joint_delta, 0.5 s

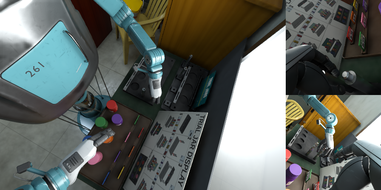R joints 0 44 -12 129 79 -62 -40, 319 -142 1088, 11 32 -94, 29 89 34, 96, tips 15 -12 123, 21 106 124, 4 106 125. L joints 12 34 -32 103 44 -56 -17, 407 166 939, 3 0 -100, -67 74 -2, 22, tips 15 -29 124, 22 -64 125, 4 -66 125. Torso joints 490. Base. Camera 425 -88 1578, -10 35 -93, 89 45 7

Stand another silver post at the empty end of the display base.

L508509507530503472519512t500507500i500494500m500495500
